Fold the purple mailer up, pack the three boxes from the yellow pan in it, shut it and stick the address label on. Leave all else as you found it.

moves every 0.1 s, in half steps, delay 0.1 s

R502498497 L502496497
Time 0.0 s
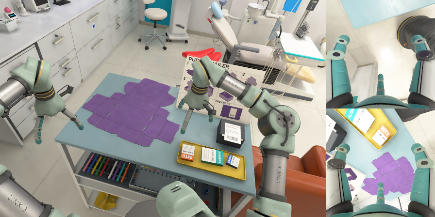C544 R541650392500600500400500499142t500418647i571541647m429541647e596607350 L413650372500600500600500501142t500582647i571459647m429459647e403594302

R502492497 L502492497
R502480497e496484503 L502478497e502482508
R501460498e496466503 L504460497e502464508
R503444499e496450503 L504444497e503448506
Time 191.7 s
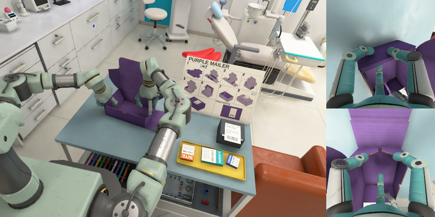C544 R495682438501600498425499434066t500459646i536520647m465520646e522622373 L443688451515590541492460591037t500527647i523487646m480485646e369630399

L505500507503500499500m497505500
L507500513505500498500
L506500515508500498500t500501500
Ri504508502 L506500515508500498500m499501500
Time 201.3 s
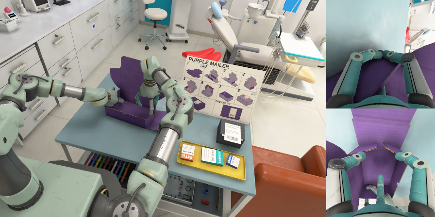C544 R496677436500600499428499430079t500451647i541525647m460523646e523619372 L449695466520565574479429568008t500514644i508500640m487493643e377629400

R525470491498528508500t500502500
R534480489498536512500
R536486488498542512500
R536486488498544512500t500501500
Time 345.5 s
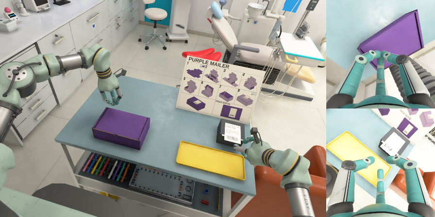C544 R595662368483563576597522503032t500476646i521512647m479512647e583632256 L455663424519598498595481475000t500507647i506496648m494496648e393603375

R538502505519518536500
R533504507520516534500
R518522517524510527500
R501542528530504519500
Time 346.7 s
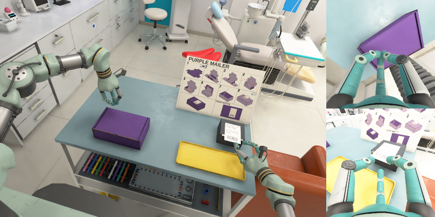C544 R599678380476521595587549511032t500476646i521512647m479512647e583645263 L455663424519598498595481475000t500507647i506496648m494496648e393603375

R497514505510500503500e491554509
Re494530506
Li494504497
hold
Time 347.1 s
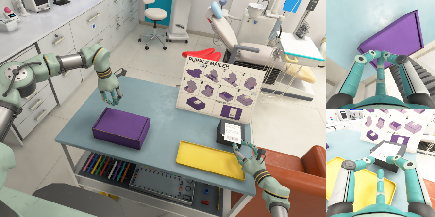C544 R599681381476517595586549513032t500476646i521512647m479512647e582652264 L456663424519598498595481475000t500507647i506496647m494496647e393603375

hold
hold
Lt500496497
R497496498
hold
R495494497
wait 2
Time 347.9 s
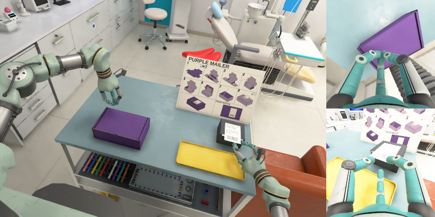C544 R599680381476517595586549513032t500476646i521512647m479512647e582651264 L455663424519598498595481475000t500508647i506497648m494497647e393603375

Lm505503497
hold
R495498504
R492500514
R490500522503500499500 Li495503497
R490500526
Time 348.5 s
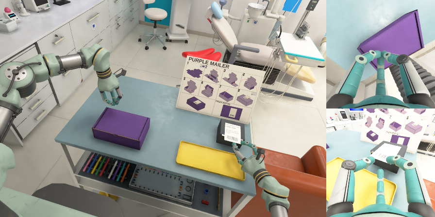C544 R598681383475517595586549513032t500476646i521512647m479512647e582652265 L455663424519598498595481475000t500508647i506497647m493497647e393603375

R489500528e492528530
R489500528502500501500
R488502525503500502500
R490500526
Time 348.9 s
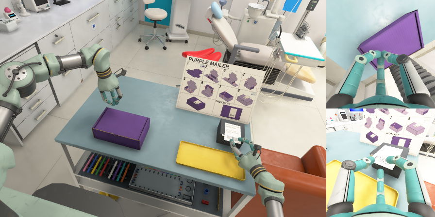C544 R597681388475516596586549514032t500476646i521512647m479512647e581657270 L455663424519598498595481475000t500508647i506497647m493497647e393603375

R490500522
hold
hold
R497496498 Lt500496498
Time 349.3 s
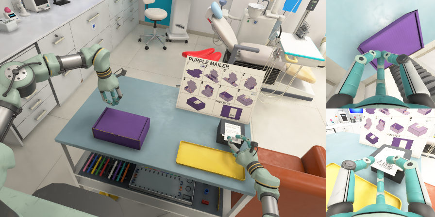C544 R596682392475514596586550515032t500476646i521512647m479512647e580658273 L455663424519598498595481475000t500508647i506497647m493497647e393603375

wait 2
Rt500505500i496498500m505498500
Re496512507
Rt500505500i495498500m505498500
Rt500505500i495498500m505497500
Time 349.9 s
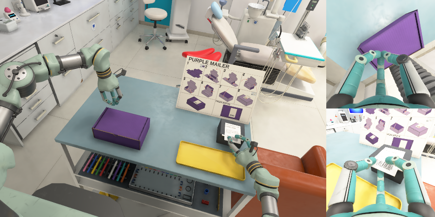C544 R596682392475514596586550515023t500481646i517510647m483510647e580659273 L455663424519598498595481475000t500508647i506497647m493497647e393603375

Rt500505500i495498500m504497500 Li495502497
Rt500505500i495497500m505497500
Rt500505500i495497500m505497500
Rt500505500i495497500m505497500
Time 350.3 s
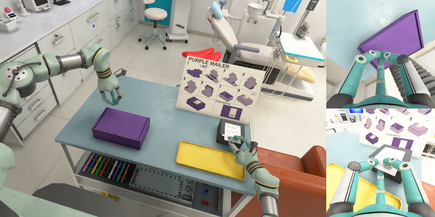C544 R596682392475514596586550515011t500487647i512507647m489506647e580659272 L455663424519598498595481475000t500508647i506497647m494497647e393603375

Rt500505500i495497500m505497500
Rt500505500i495497500m505497500
Rt500505500i495497500m501499500
Rt500502499i497498498m504498498
